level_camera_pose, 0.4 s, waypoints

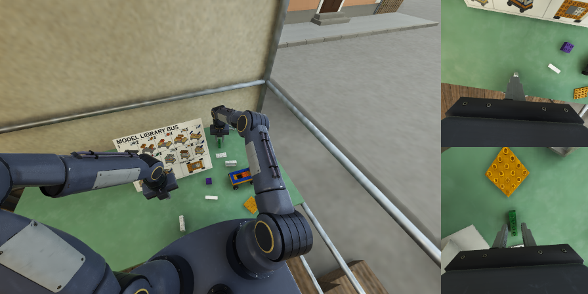R -4 760 653, 1 100 0, 100 -1 1, 29. L -214 623 237, 0 100 0, 91 0 40, 0. Base. Camera 804, 0 79 62, 100 0 0
R499690413501600500600499501029 L446656309500600500591500540000 B500500500

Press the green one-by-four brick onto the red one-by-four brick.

R498696413
